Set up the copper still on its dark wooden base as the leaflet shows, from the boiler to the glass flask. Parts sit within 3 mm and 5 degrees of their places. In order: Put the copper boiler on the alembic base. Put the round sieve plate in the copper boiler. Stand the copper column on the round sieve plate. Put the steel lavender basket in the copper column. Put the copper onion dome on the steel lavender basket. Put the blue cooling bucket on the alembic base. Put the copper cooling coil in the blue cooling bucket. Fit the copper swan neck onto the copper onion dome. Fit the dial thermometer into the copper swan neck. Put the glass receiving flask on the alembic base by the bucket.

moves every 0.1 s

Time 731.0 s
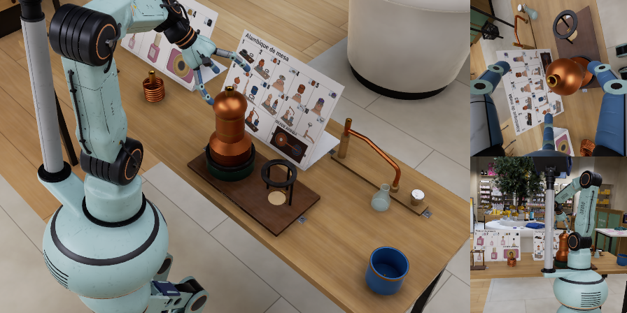C548 R492741536558581495419558509134t500425647i565537646m435538647e427655464

R525485499499505501500
R538496491498507501500
R544507479498508500500
R541515466499508500500
R536520458500507500500
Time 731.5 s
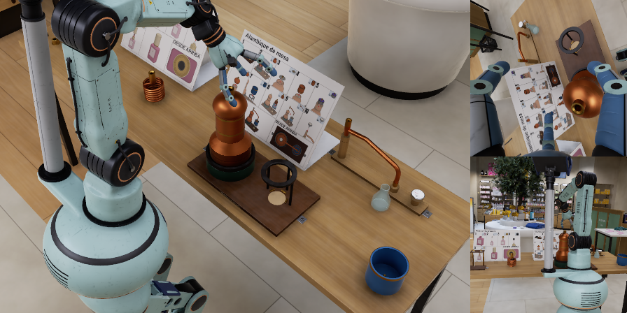C548 R511740528555582487420557518134t500425647i565537647m435538647e427655472

R534523455499507500500
R534523455499507499500
R534523456499507499500
R534523455499507500500
R535523454499508500500
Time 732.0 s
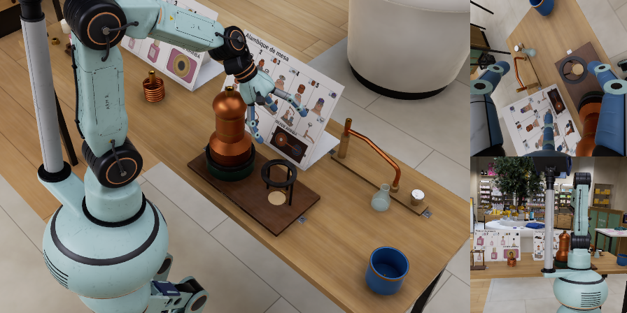C548 R529753503552583479422556528134t500425647i565537647m435538647e431656480

R535523456499508500500
R536524457499507500500
R536524458499507499500
R537524458499508499500
R538524459499508499500
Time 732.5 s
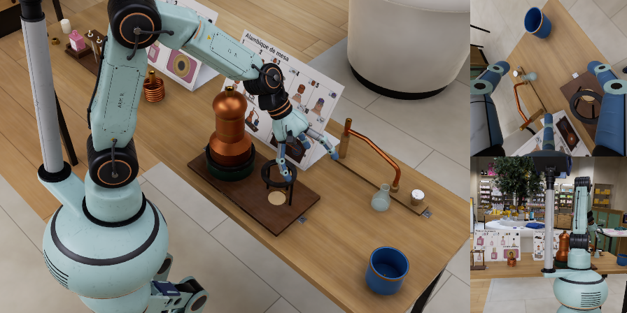C548 R549765480548583472426556539134t500425647i565537647m435538647e450660485

R539525460500508499500
R539525460500508499500
R539525461499508499500
R539526461499508499500
R540526461500508499500
